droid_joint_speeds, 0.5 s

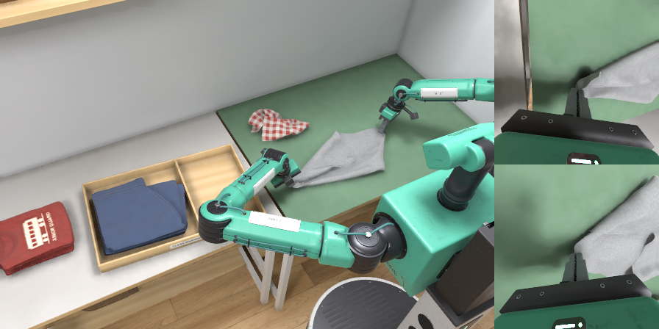R joints 104 52 -122 94 -72 61 10, 609 -314 819, 0 21 -98, -40 90 19, 2. L joints 90 55 -106 114 95 -53 53, 528 177 819, 6 -42 -91, -5 -91 42, 2. Torso joints 547. Base. Camera -319 820 2166, 57 -30 -76, -45 -89 3

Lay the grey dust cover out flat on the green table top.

[0.00, 0.00, 0.00, 0.00, 0.00, 0.00, 0.00, 0.98, 0.02, 0.04, 0.02, 0.01, 0.04, -0.03, -0.04, 0.69, 0.000, 0.000, 0.000, 0.000]
